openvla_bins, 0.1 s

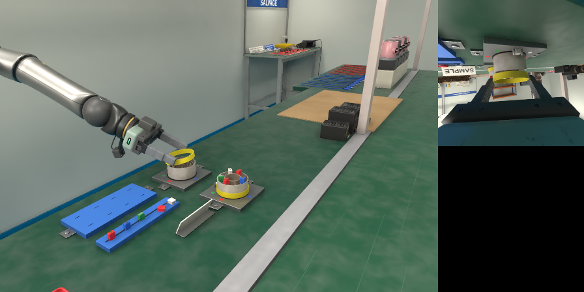R -106 17 810, 88 47 -2, 22 -37 90, 75. Base. Camera 386, -1 -93 -37

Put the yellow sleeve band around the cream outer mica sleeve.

128 129 129 128 128 128 171 128 128 128
